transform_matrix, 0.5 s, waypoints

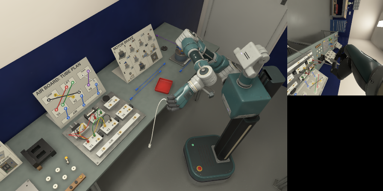R 503 120 1272, 70 -33 -63, 43 90 0, 2, tips 19 34 106, 19 56 108, 7 45 62, -10 43 56, -22 42 51. Base. Camera 684 702 2100, -7 -61 -79, -99 12 0
matrix: -0.567 0.431 0.702 0.503 0.273 0.902 -0.333 0.120 -0.777 0.003 -0.630 1.272; gripper: 0.002; thumb: 0.019 0.034 0.106; index: 0.019 0.056 0.108; middle: 0.007 0.045 0.062; ring: -0.010 0.043 0.056; little: -0.022 0.042 0.051
base: 0.000 0.000 0.000

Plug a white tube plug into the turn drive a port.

gripper: 0.000; thumb: 0.018 0.038 0.104; index: 0.020 0.049 0.103; middle: 0.007 0.045 0.063; little: -0.021 0.041 0.052
